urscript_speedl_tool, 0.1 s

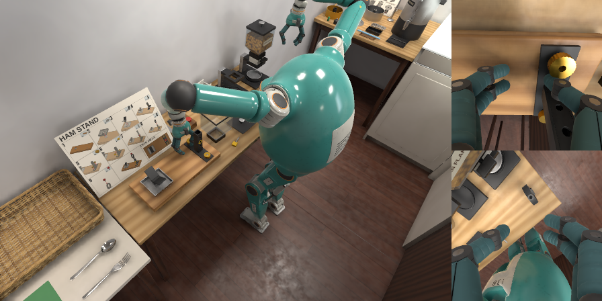R 354 739 1290, -2 100 0, 99 2 13, 44, tips 0 -31 145, 12 30 147, -12 30 147. L -142 999 800, 13 99 -11, 69 -1 72, 43, tips 0 31 145, 12 -30 147, -12 -30 147. Base. Camera 1059, 3 79 62, 100 -4 0

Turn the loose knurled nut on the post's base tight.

speedl(in_tool([0.000, 0.000, 0.000, 0.00, 0.00, 0.00]), a=5) # right
rq_move(167) # right
set_thumb([0.000, 0.000, 0.000]) # right
set_index([0.000, 0.000, 0.000]) # right
set_middle([0.000, 0.000, 0.000]) # right
speedl(in_tool([0.029, -0.043, -0.010, 0.00, 0.00, 0.00]), a=5) # left
rq_move(178) # left
set_thumb([0.000, -0.011, 0.004]) # left
set_index([0.000, 0.000, 0.000]) # left
set_middle([0.000, 0.000, 0.000]) # left
set_base([0.000, 0.000, 0.00])
